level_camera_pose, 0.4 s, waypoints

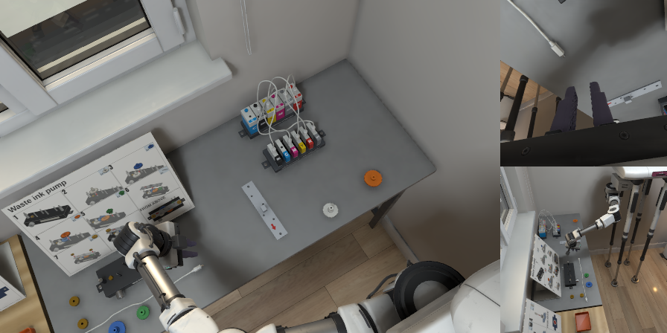R -251 1139 228, 43 90 7, -17 0 99, 19. Base. Camera 1245, -7 92 38, 100 8 0
R437785307543590507483500599019 B500500500

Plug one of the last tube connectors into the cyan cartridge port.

R429796293553579531451499587019
